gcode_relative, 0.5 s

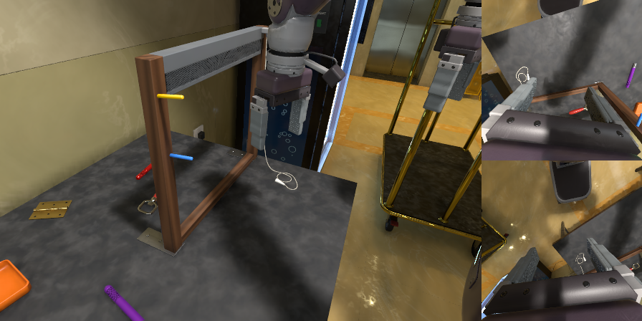R 313 -158 1125, 0 0 -100, 0 100 0, 94. L 495 93 1047, 0 0 -100, 0 100 0, 94. Camera 169 469 1296, 64 -55 -54, -64 -77 4

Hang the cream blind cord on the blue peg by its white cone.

T1 G91 G1 X-33.9 Y-54.6 Z-0.1 A0.0 B0.0 C-10.4 S94.0
T2 G91 G1 X8.4 Y-91.5 Z0.1 A0.0 B0.0 C-10.4 S94.0
